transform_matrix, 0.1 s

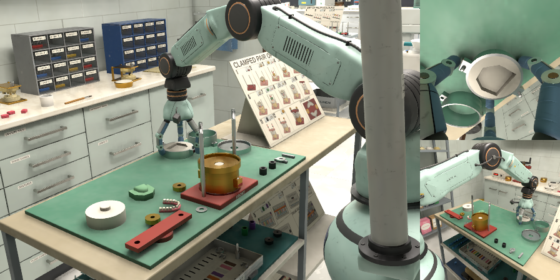R 628 -141 35, 1 0 -100, 99 15 1, 102, tips 0 -61 147, 51 29 147, -49 28 147. Base. Camera -246 839 499, 58 -75 -32, -80 -60 -4
matrix: -0.147 0.989 0.006 0.628 0.989 0.147 -0.002 -0.141 -0.003 0.005 -1.000 0.035; gripper: 0.102; thumb: 0.000 -0.061 0.147; index: 0.051 0.029 0.147; middle: -0.049 0.028 0.147
base: 0.000 0.000 0.000

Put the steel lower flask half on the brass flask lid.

matrix: -0.147 0.989 0.005 0.628 0.989 0.147 -0.002 -0.141 -0.002 0.005 -1.000 0.035; gripper: 0.081; thumb: 0.000 -0.036 0.145; index: 0.015 0.009 0.140; middle: -0.014 0.009 0.139
